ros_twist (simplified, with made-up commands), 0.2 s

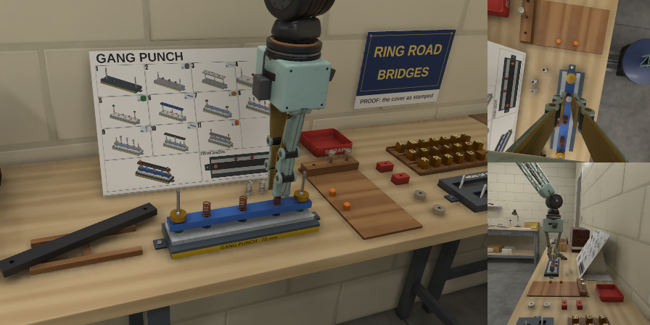R 795 304 100, 0 0 -100, -100 0 0, 14. Camera 142 645 533, 81 -33 -48, -35 -94 6

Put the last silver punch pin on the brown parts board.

twist: {linear: {x: 0.000, y: 0.000, z: 0.105}, angular: {x: 0.00, y: 0.00, z: 0.00}}
gripper: {position: 0.000}
